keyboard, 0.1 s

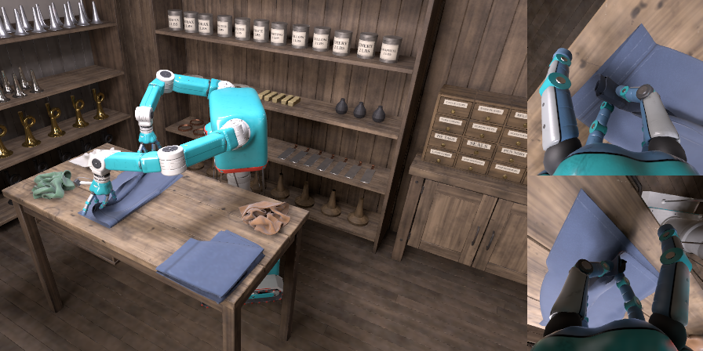R -535 891 1708, 0 100 0, 87 0 -49, 0, tips 0 -12 122, 75 0 122, 0 2 123, -76 0 121. L -637 919 1302, -22 98 -2, -85 -18 49, 1, tips 0 11 122, 75 0 122, 0 -3 125, -76 0 121. Base. Camera 1774, 2 50 86, 100 -3 0

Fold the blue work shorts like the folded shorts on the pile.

R> a4 f9 w2 x1 L> a1 f4 w2 i1 l1 x1
